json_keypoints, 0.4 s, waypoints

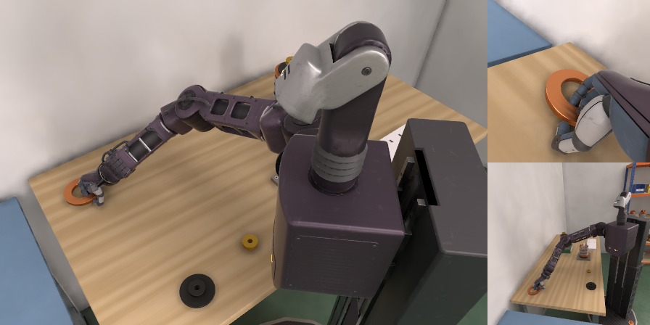R 644 -280 -1, 20 24 -95, 86 -52 5, 16, tips 14 18 90, 14 57 91, 5 36 63, -8 34 56, -18 33 51. Base. Camera 130 381 891, 8 -69 -72, -99 -11 0
{"arm": {"points": [620.7, -309.5, 112.6, 628.9, -271.1, -2.2, 659.8, -289.7, -0.6], "thumb": [13.7, 18.2, 90.0], "index": [14.2, 57.5, 91.5], "middle": [5.3, 36.3, 62.5], "ring": [-7.9, 34.0, 55.7], "little": [-18.0, 32.7, 50.5]}, "base": [0.0, 0.0, 0.000]}

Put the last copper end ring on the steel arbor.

{"arm": {"points": [621.1, -309.6, 112.3, 632.2, -272.9, -2.4, 657.4, -288.1, -1.0], "thumb": [14.9, 24.0, 90.9], "index": [14.4, 56.3, 91.8], "middle": [4.6, 36.3, 62.1], "ring": [-7.9, 33.9, 55.7], "little": [-17.4, 32.7, 50.2]}, "base": [-0.1, 0.0, 0.000]}
